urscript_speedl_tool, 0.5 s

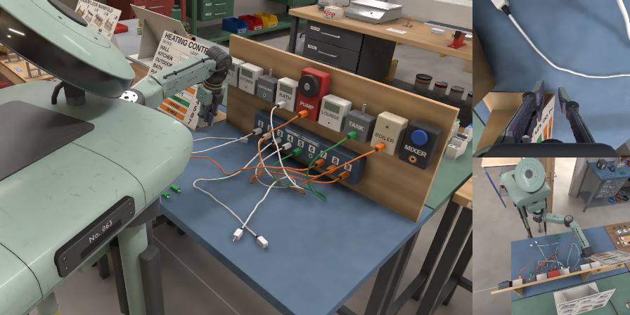R -80 651 1298, -18 97 16, -70 -1 -72, 26. Base. Camera 1558, 3 52 85, 100 -5 0

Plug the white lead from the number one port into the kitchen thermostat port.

speedl(in_tool([0.019, -0.010, -0.005, 0.01, 0.09, -0.10]), a=5)
rq_move(201)
set_base([0.000, 0.000, 0.000])
